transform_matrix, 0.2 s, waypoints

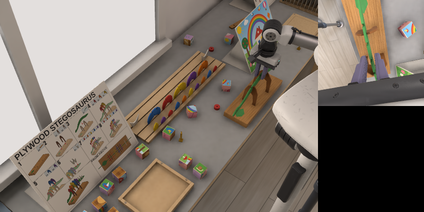R 549 -181 154, 0 0 -100, 96 27 0, 18. Base. Camera -103 800 1232, 53 -38 -75, -59 -81 -1
matrix: -0.266 0.964 0.002 0.549 0.964 0.266 0.000 -0.181 -0.001 0.002 -1.000 0.154; gripper: 0.018
base: 0.000 0.000 0.000

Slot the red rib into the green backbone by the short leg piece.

matrix: -0.267 0.964 0.002 0.564 0.964 0.267 -0.001 -0.154 -0.002 0.001 -1.000 0.184
